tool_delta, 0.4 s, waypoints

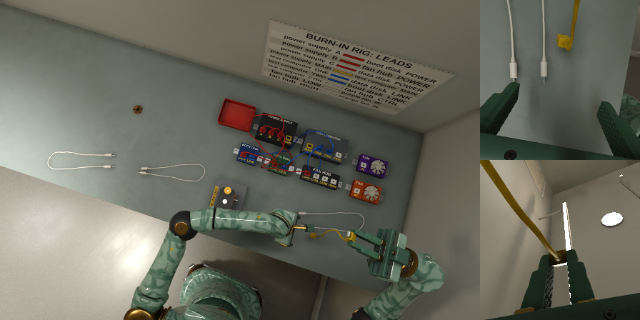R 268 729 -44, -87 -29 39, -36 -14 -92, 17. L 204 1174 -40, 39 91 -13, -31 -1 -95, 90. Base. Camera 1272, 1 98 19, 100 -1 0

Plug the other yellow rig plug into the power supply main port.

R500500500500500500484 B500500500
